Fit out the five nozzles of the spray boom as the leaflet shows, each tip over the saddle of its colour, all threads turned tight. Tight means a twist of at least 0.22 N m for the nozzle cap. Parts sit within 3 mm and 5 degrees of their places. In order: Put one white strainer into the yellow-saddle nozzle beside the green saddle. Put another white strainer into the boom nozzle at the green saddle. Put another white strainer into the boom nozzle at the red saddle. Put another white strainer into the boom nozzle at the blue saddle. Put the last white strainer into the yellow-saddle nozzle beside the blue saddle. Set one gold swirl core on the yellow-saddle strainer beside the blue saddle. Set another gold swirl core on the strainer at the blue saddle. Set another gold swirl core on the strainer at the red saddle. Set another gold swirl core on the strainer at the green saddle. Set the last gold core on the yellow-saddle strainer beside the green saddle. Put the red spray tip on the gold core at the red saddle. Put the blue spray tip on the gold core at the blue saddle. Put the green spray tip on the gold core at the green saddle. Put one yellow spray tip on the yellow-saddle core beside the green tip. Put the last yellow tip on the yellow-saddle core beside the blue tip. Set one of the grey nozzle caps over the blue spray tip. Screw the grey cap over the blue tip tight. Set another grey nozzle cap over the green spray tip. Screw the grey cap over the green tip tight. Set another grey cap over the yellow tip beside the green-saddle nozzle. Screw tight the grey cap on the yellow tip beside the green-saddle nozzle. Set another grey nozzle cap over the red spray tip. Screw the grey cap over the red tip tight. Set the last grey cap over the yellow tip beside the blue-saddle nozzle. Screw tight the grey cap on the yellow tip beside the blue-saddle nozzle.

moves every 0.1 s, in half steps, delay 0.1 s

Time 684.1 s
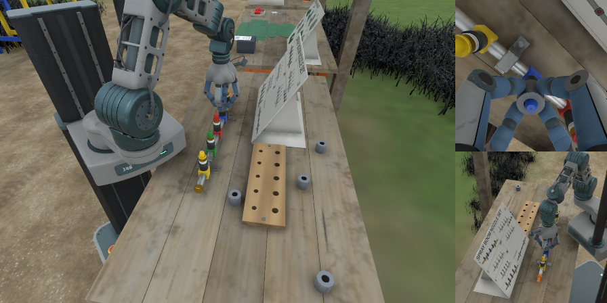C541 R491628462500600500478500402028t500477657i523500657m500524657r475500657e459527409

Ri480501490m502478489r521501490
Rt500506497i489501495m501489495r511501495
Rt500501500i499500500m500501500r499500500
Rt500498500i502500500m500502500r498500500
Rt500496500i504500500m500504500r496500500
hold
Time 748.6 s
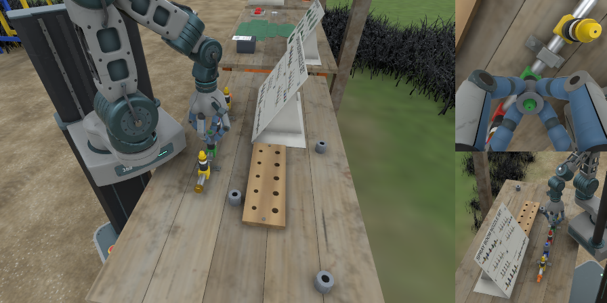C541 R482627413500600500414500551027t500477657i521500657m500523657r475500657e439517377

R501500499499614499500
R501500499500614500500t500513494
R503500497500614500500
R503498497500612500500
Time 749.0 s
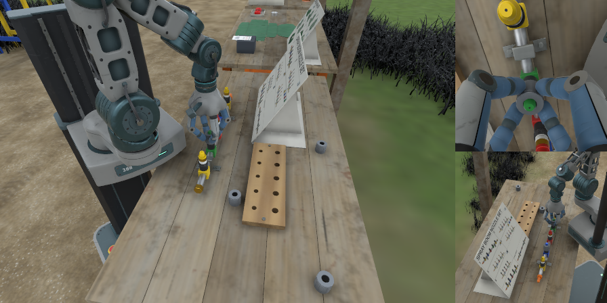C541 R482627413500600500478500598027t500477657i521500657m500523657r475500657e439517377

R503500497500612500500
R504500496500614500500e496504501
R504500496500614500500
R503500494497614500500
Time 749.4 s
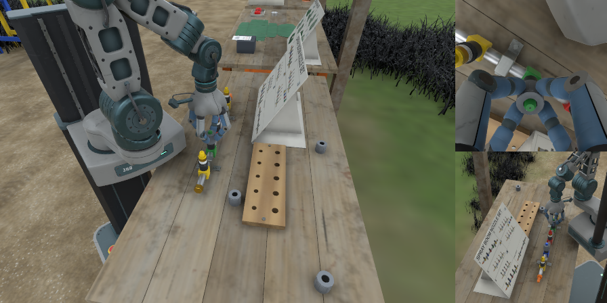C541 R482627413500600501555500584027t500477657i521500657m500523657r475500656e438518377

R503498494497614500500
R503500494499614501500
R502500493500614500500
R502500493500614500500
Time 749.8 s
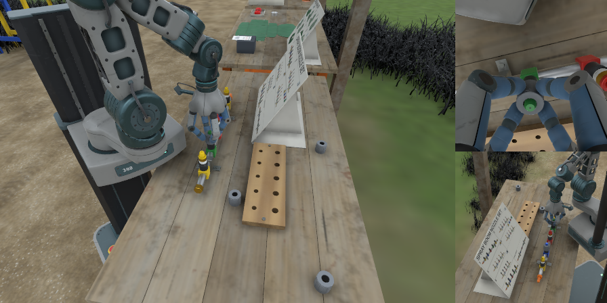C541 R483627414500600500598500518027t500477657i521500657m500523657r475500656e439518377

R499500493500614500500
R499500493499614501500
R499500493499614501500i481501490m501478488r519501491
R499500493499612501500i481501490m501478488r519501491
